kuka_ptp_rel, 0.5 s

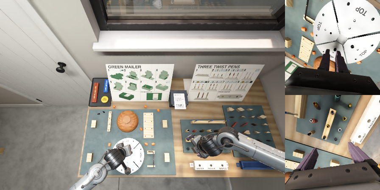R joints 20 66 -71 119 -55 -42 3, 219 -299 990, 0 0 -100, -86 -51 0, 94. L joints -25 28 -41 117 0 -65 67, 207 91 964, 20 -18 -96, -29 93 -23, 20. Torso joints 786. Base. Head 0 69. Camera 216 0 1813, 36 0 -93, 0 -100 0

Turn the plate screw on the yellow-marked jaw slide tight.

L: PTP_REL {A1 2.52, A2 -9.17, A3 -2.54, A4 -3.46, A5 25.11, A6 -14.52, A7 21.78}
